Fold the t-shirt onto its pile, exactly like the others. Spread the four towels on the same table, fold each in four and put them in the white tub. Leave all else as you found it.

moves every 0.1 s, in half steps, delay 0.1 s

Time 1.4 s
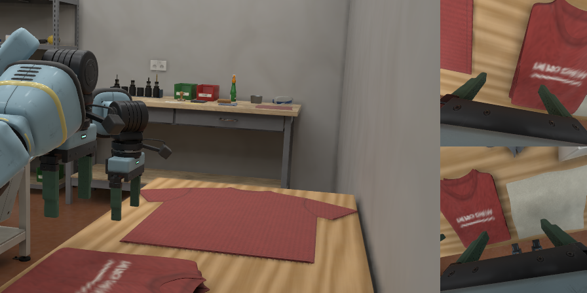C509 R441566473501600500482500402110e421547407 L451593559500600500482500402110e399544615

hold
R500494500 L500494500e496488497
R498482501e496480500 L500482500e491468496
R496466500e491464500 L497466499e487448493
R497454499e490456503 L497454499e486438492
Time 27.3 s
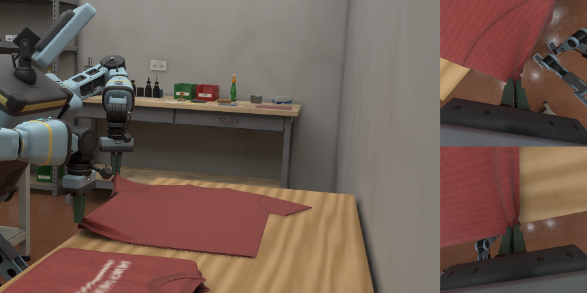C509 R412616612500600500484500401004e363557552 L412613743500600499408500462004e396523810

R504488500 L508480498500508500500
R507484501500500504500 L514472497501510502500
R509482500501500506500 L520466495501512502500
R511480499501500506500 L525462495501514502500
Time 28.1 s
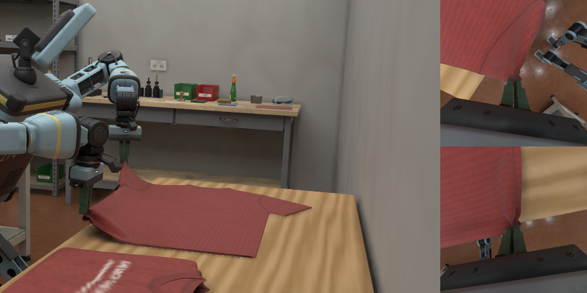C509 R415609611492600501483500401004e367554554 L420601741498600500403498477004e395518808

R520486498501500506500 L540472494500514500500
R520488498501500506500 L543474492500514500500
R520490498501500506500 L543478492499514503500
R521492497501500506500 L543482492501516502500
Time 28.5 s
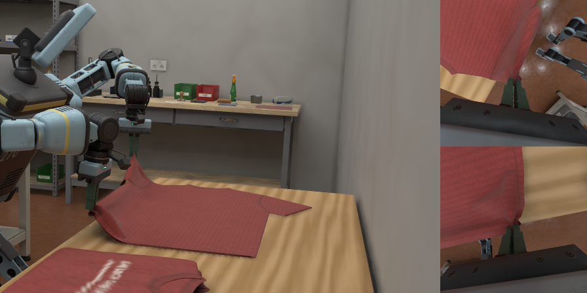C509 R419606611487599502483500401004e371553556 L429595740497600500401497488004e397516805

R521492497500500504500 L545486491500514500500
R520494495500500504500 L545488491498514501500
R521494497501500506500 L546488492499514503500
R521496497501500506500 L548490491501514502500
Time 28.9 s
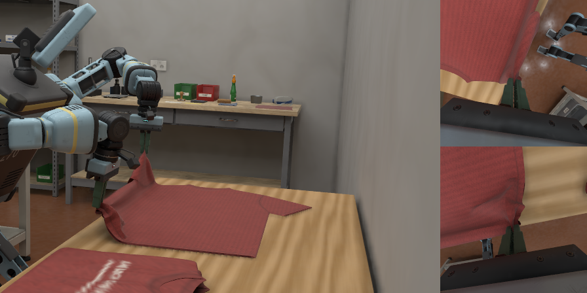C509 R424604610483599503483500401004e374553559 L439591738495600500400495500004e401515800

R521498497500500504500e518490515 L550492490500514500500
R521498497500500504500e518492515 L548494491498512501500e526510476
R524498498500500504500 L547498490498512501500
R521502497501500506500 L547502490500514500500
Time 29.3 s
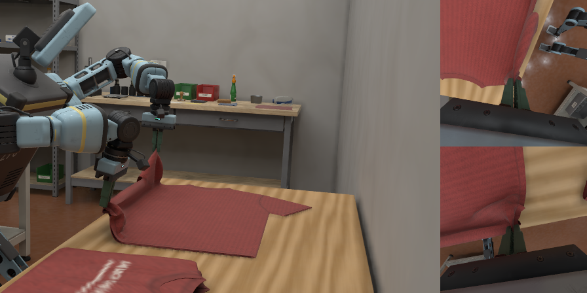C509 R429603610479598504483500401004e378551562 L450589736494600501401494510004e406515794

R521500497501500506500 L548502491500514500500
R521502497500500504500 L548504491499514503500e528522477
R521504497500500504500 L547506490499514503500e531532478
R521506497500500504500 L543510492500512500500e527528478
